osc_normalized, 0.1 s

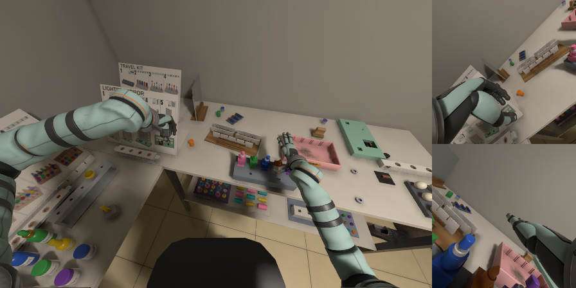R 499 -287 105, 49 1 -87, 85 -25 47, 25, tips 47 87 63, 23 121 81, 4 129 86. L 459 161 252, 0 -1 -100, -98 18 -1, 25, tips 13 -21 105, 20 -58 105, 5 -58 105. Base. Head 0 45. Camera 113 0 616, 65 0 -76, 0 -100 0

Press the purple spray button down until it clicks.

[-0.017, -0.067, -0.028, 0.000, 0.000, 0.000, 0.37, 0.000, 0.000, 0.000, 0.000, 0.000, 0.000, 0.000, 0.000, 0.000, 0.000, 0.000, 0.000, 0.000, 0.000, 0.000, 0.39, 0.000, 0.000, 0.000, 0.000, 0.000, 0.000, 0.000, 0.000, 0.000, 0.000, 0.000, 0.000, 0.000, 0.000]
